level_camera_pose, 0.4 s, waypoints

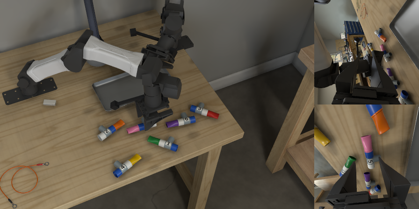R 1 1286 937, 8 100 -3, -39 6 92, 64. L -16 1157 1067, -45 41 -79, 33 90 28, 34. Camera 2139, 3 78 62, 100 -4 0
R500822484508600497461506592064 L496789517455541421533590528034

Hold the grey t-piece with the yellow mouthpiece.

R487816450509599493437512577064
